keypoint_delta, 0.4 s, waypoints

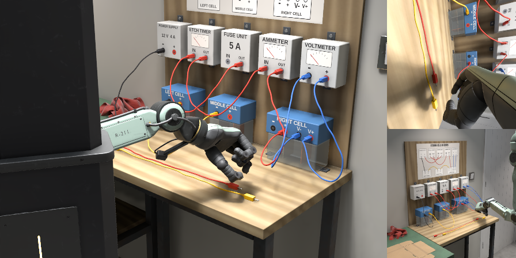R 132 534 1181, 64 70 -31, 47 -4 88, 8, tips 23 37 129, 23 76 130, 8 53 90, -14 49 80. Base. Camera 592, 0 33 94, 100 0 0

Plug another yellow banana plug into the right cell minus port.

R509522487499499495503499503t500500500i500500500m500500499r500500500 B500500500
